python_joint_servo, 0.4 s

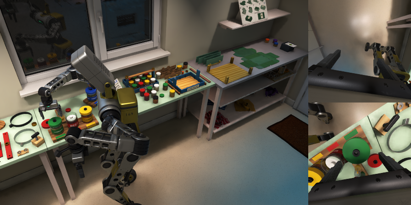R joints 84 48 -84 104 -94 93 143, 442 -207 167, 0 -1 -100, 100 4 0, 110. L joints 52 121 -29 126 -59 99 -162, 221 413 335, 0 0 -100, 0 -100 0, 110. Torso joints 411. Base. Camera 72 1205 1307, -20 -76 -62, -97 24 1
right.servo_j([1.468, 0.844, -1.468, 1.817, -1.637, 1.615, 2.499])
right.gripper.move(0.110)
left.servo_j([0.904, 2.112, -0.510, 2.201, -1.031, 1.729, -2.832])
left.gripper.move(0.110)
torso.move(0.411)
base.move(0.000, 0.000, 0.000)

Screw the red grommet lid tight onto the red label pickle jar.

right.servo_j([1.451, 0.883, -1.472, 1.640, -1.651, 1.580, 1.608])
